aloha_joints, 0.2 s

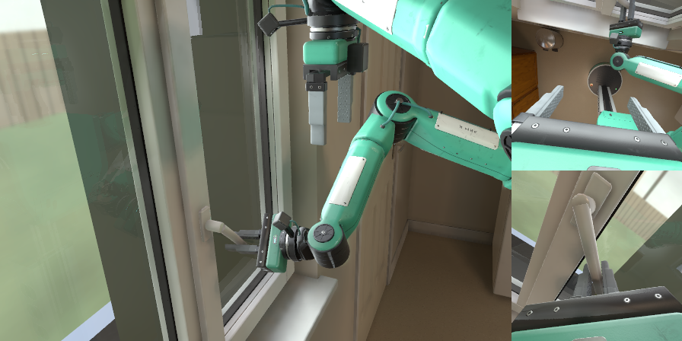R joints 112 -5 -118 92 -154 77 75, 688 146 1319, 99 10 -14, 17 -72 67, 17. L joints 160 34 -123 88 144 -107 45, 447 215 1612, 0 0 -100, 0 -100 0, 110. Torso joints 819. Camera 265 778 1774, 46 -81 -36, -88 -47 -6
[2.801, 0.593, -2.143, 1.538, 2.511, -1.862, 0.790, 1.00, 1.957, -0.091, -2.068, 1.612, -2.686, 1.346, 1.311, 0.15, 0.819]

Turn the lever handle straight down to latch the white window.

[2.801, 0.593, -2.143, 1.539, 2.511, -1.861, 0.790, 1.00, 1.876, -0.113, -2.040, 1.549, -2.757, 1.321, 1.433, 0.01, 0.819]
